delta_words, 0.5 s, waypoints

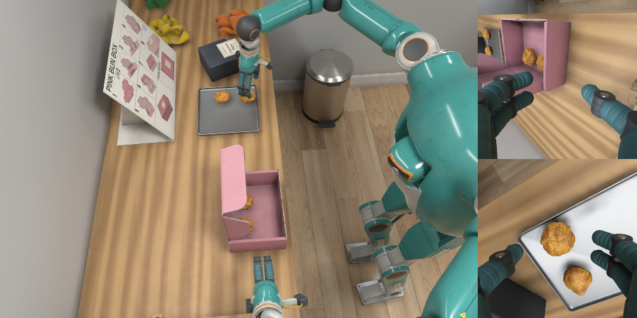R -15 1029 960, 1 100 0, -39 1 -92, 71, tips 0 -45 145, 12 43 146, -12 43 147. L 5 956 289, -4 70 71, 4 71 -70, 50, tips 0 34 146, 12 -33 147, -12 -33 147. Base. Camera 1115, -5 84 54, 100 5 0

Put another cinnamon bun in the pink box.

R left 13 down 47 away 7 tipaway 0 close 3t500503500i500498500m500499500 L right 0 open 1t500500500i500499500m500500500 B500500500
